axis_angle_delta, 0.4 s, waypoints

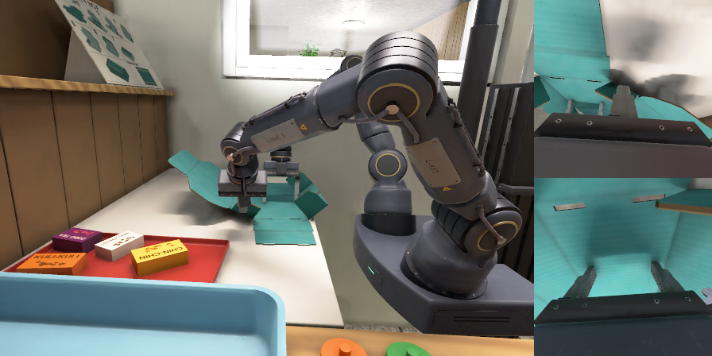R 391 -204 17, 0 30 -95, -100 -1 0, 90. L 500 -13 56, 1 -58 -82, 100 2 0, 0. Base. Camera 462 725 323, -3 -97 -25, -100 2 3

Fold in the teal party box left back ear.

right position: -0.1 0.1 -1.0; rotation: 0.99 -0.11 0.06 0.5
left position: -1.2 -6.5 0.8; rotation: 0.98 -0.14 0.15 0.4; gripper: 0.0
base: 0.0 0.0 0.0
